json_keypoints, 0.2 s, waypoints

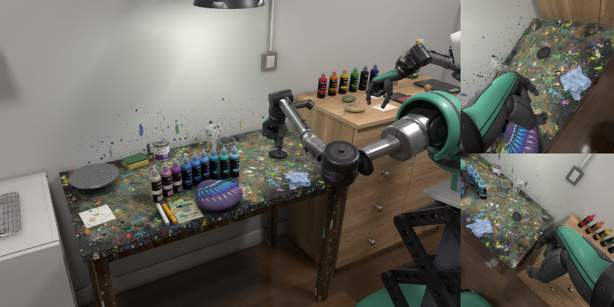R 401 43 307, -5 17 -98, 97 26 0, 25, tips 15 19 124, 15 75 126, 6 44 74, -10 40 66, -21 39 60. L 459 437 189, -13 5 -99, -91 40 14, 25, tips 15 -19 124, 15 -75 125, 6 -43 74, -10 -40 66, -21 -39 60. Camera -598 1181 812, 79 -41 -45, -46 -89 0
{"right": {"points": [406.5, 22.5, 424.6, 378.9, 37.4, 306.6, 422.4, 49.2, 306.5], "thumb": [14.8, 19.1, 124.5], "index": [15.2, 74.6, 125.6], "middle": [6.5, 43.9, 74.3], "ring": [-9.8, 40.3, 65.9], "little": [-20.9, 38.8, 59.7]}, "left": {"points": [474.3, 430.6, 307.4, 438.4, 445.6, 191.7, 478.9, 427.7, 185.4], "thumb": [15.0, -19.4, 124.2], "index": [15.0, -75.0, 125.2], "middle": [6.2, -43.4, 74.3], "ring": [-9.6, -40.2, 66.4], "little": [-21.2, -39.2, 59.6]}}

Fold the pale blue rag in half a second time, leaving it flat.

{"done": true}
